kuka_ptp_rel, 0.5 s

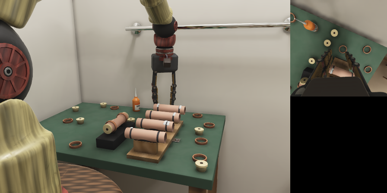R joints 24 28 36 62 3 50 -29, 683 -282 73, 9 1 -100, 4 -100 0, 49. Torso joints 150. Camera -233 -183 336, 97 -3 -26, -4 -100 -2

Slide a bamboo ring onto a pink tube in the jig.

PTP_REL {A1 0.93, A2 1.80, A3 0.23, A4 -0.67, A5 -0.74, A6 -1.27, A7 6.93}
